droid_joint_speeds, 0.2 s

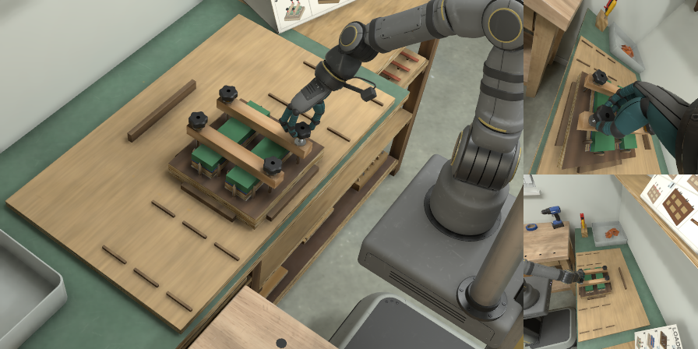R joints 72 13 68 128 38 37 -95, 405 57 164, 0 0 -100, 50 86 0, 28, tips 13 18 104, 18 58 105, 3 59 105. Torso joints 544. Base. Camera -111 1003 1326, 34 -53 -78, -80 -60 6

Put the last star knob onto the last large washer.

[-0.13, 0.16, -0.11, 0.03, -0.10, -0.15, 0.01, 0.84, 0.000, 0.000, 0.000, 0.000, 0.000, 0.000, 0.000, 0.000, 0.000, 0.000, 0.000, 0.000, 0.00]
